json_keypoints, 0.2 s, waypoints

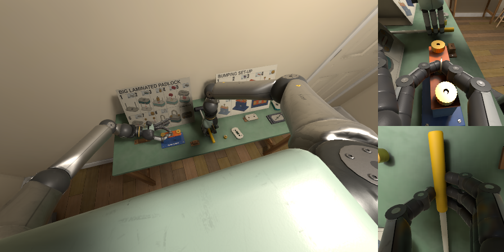R 462 -262 877, -14 -8 -99, 0 100 -8, 12, tips 0 -15 145, 23 14 145, 0 14 146, -23 14 147. L 484 -6 953, -17 -94 -30, -98 19 -3, 0, tips 0 8 144, 23 -87 141, 0 -6 146, -23 -86 142. Base. Head -16 58. Camera 121 -20 1600, 50 -15 -85, -28 -96 0
{"right": {"points": [478.6, -252.3, 995.9, 462.3, -277.6, 878.6, 462.4, -246.0, 876.1], "thumb": [0.0, -15.4, 144.7], "index": [23.0, 14.1, 145.2], "middle": [0.0, 13.9, 146.0], "ring": [-23.0, 13.6, 146.9]}, "left": {"points": [504.6, 107.0, 989.3, 474.5, -3.7, 952.9, 494.2, -7.5, 953.5], "thumb": [0.0, 7.5, 144.0], "index": [23.0, -87.2, 141.2], "middle": [0.0, -5.6, 145.7], "ring": [-23.0, -86.3, 141.6]}, "base": [0.0, 0.0, 0.000], "head": [-0.286, 1.021]}

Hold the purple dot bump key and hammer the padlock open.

{"right": {"points": [478.8, -250.8, 995.4, 462.6, -271.4, 877.8, 462.7, -251.0, 876.0], "thumb": [0.0, 6.1, 134.1], "index": [23.0, 5.5, 142.7], "middle": [0.0, -0.8, 139.4], "ring": [-23.0, 2.5, 142.5]}, "left": {"points": [505.3, 107.7, 989.3, 475.1, -3.1, 952.9, 494.7, -6.8, 953.6], "thumb": [0.0, -12.3, 132.8], "index": [23.0, -89.4, 139.3], "middle": [0.0, 24.1, 125.8], "ring": [-23.0, -86.0, 141.8]}, "base": [-0.1, 0.0, 0.000], "head": [-0.284, 1.019]}
